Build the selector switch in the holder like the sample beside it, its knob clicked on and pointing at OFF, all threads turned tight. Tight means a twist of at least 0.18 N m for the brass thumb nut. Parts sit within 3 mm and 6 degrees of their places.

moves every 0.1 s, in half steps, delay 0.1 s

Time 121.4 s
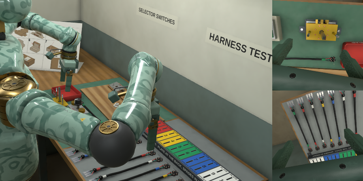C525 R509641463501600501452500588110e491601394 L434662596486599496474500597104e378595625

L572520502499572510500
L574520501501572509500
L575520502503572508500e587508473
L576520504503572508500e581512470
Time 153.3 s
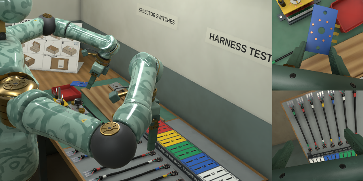C525 R509641463500600501452500588110e491602394 L452666611462592500499500600049e403599619

L459482488499424503500
L461484487498424501500
L461484487500424500500
L459484488500424500500
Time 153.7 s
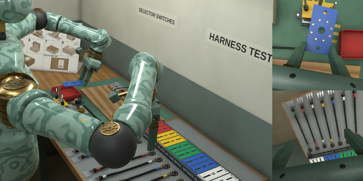C525 R509641463500600501452500588110e491602394 L444663609467592479446500584049e392595623

L460486490498424501500
L463488490498426501500
L463490490500426500500
L463492490501426502500
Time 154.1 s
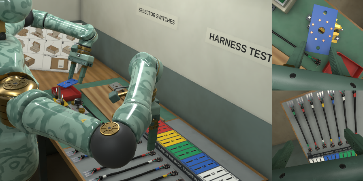C525 R509641463500600501452500588110e491602394 L436660607483592465410500544049e375595625

L462492493500426500500
L463492495500426500500
L463494495500424500500
L461496494500424500500
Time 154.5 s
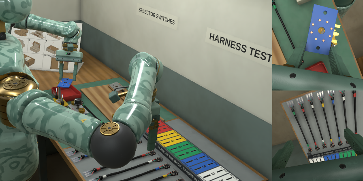C525 R509641463500600501452500588110e491602394 L429659606504592461400500491049e355599624

L456498495500426500500
L455502496498438501500
L460514497498458501500
L472518497499478503500
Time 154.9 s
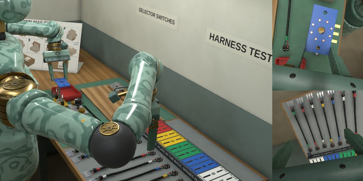C525 R508641463501600501452500588110e491602394 L420660605520592466414500449049e337608618

hold
hold
hold
L501506497502502499500
